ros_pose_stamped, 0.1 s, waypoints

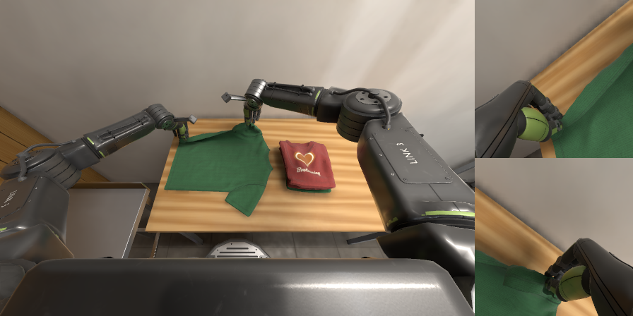R 645 -46 101, -8 0 -100, 100 1 -8, 0, tips 14 38 124, 21 50 126, 3 49 124, -13 47 121, -28 49 109. L 599 243 48, -6 0 -100, -100 0 6, 0, tips 14 -38 125, 20 -52 126, 5 -51 125, -12 -47 121, -28 -49 110. Base. Head 0 55. Camera 97 1 599, 57 0 -82, 0 -100 0
right_pose: {position: {x: 0.6452, y: -0.0457, z: 0.1007}, orientation: {x: -0.703, y: -0.710, z: 0.027, w: 0.028}}
right_gripper: {position: 0.0000}
right_thumb: {thumb_x: 0.0141, thumb_y: 0.0379, thumb_z: 0.1243}
right_index: {index_x: 0.0214, index_y: 0.0502, index_z: 0.1256}
right_middle: {middle_x: 0.0031, middle_y: 0.0494, middle_z: 0.1244}
right_ring: {ring_x: -0.0130, ring_y: 0.0469, ring_z: 0.1212}
right_little: {little_x: -0.0278, little_y: 0.0492, little_z: 0.1090}
left_pose: {position: {x: 0.5991, y: 0.2429, z: 0.0477}, orientation: {x: 0.707, y: -0.706, z: -0.022, w: 0.021}}
left_gripper: {position: 0.0000}
left_thumb: {thumb_x: 0.0139, thumb_y: -0.0384, thumb_z: 0.1248}
left_index: {index_x: 0.0202, index_y: -0.0516, index_z: 0.1260}
left_middle: {middle_x: 0.0049, middle_y: -0.0508, middle_z: 0.1254}
left_ring: {ring_x: -0.0125, ring_y: -0.0468, ring_z: 0.1214}
left_little: {little_x: -0.0280, little_y: -0.0486, little_z: 0.1096}
base: {forward: 0.0000, left: 0.0000, turn_left: 0.000}
head: {pan: 0.000, tilt: 0.960}

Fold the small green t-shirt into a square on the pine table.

right_pose: {position: {x: 0.6448, y: -0.0448, z: 0.1011}, orientation: {x: -0.703, y: -0.710, z: 0.032, w: 0.034}}
right_thumb: {thumb_x: 0.0184, thumb_y: 0.0686, thumb_z: 0.1098}
right_index: {index_x: 0.0192, index_y: 0.0327, index_z: 0.1179}
right_middle: {middle_x: 0.0043, middle_y: 0.0430, middle_z: 0.1213}
right_ring: {ring_x: -0.0129, ring_y: 0.0472, ring_z: 0.1216}
right_little: {little_x: -0.0277, little_y: 0.0498, little_z: 0.1090}
left_pose: {position: {x: 0.5992, y: 0.2430, z: 0.0477}, orientation: {x: 0.707, y: -0.706, z: -0.022, w: 0.021}}
left_thumb: {thumb_x: 0.0185, thumb_y: -0.0702, thumb_z: 0.1099}
left_index: {index_x: 0.0193, index_y: -0.0341, index_z: 0.1182}
left_middle: {middle_x: 0.0046, middle_y: -0.0428, middle_z: 0.1215}
left_ring: {ring_x: -0.0125, ring_y: -0.0467, ring_z: 0.1214}
left_little: {little_x: -0.0278, little_y: -0.0495, little_z: 0.1096}
base: {forward: -0.0006, left: 0.0001, turn_left: 0.000}
head: {pan: 0.004, tilt: 0.959}
